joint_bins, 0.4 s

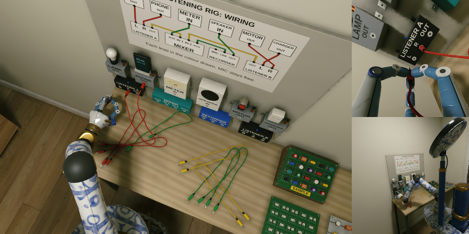R joints -34 43 11 114 44 -74 160, 614 289 123, 100 1 -7, -7 1 -100, 7, tips 0 -12 133, 9 5 132, -11 6 134. Torso joints 461. Base. Camera 199 -172 1282, 35 13 -93, 38 -92 1

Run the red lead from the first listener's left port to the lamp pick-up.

123 82 132 153 137 140 109 0 128 128 128 128 128 128 129 128 127 128 128 128 128
